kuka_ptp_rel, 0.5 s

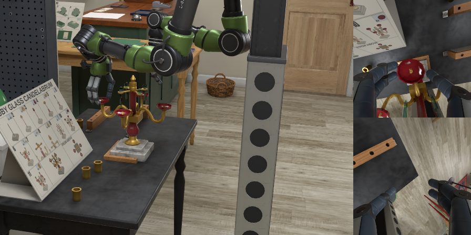R joints 20 -18 121 12 -103 97, 306 -350 961, -22 -42 -88, -35 -81 47, 65, tips 0 -42 146, 12 40 146, -12 40 147. L joints -21 8 91 41 -96 98, 458 -6 946, -2 -1 -100, -32 -95 1, 57, tips 0 37 145, 12 -37 147, -12 -37 147. Torso joints 777. Base. Camera -165 1730 1491, 19 -93 -32, -98 -21 3

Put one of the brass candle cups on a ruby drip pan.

R: GRIP(65.2)
L: PTP_REL {A1 1.18, A2 -1.00, A3 5.76, A4 0.69, A5 -2.54, A6 4.12}
L: GRIP(65.0)
L: SET_thumb({thumb_x 0.0, thumb_y -1.0, thumb_z 0.0})
L: SET_index({index_x 0.0, index_y 1.0, index_z 0.0})
L: SET_middle({middle_x 0.0, middle_y 1.0, middle_z -0.1})
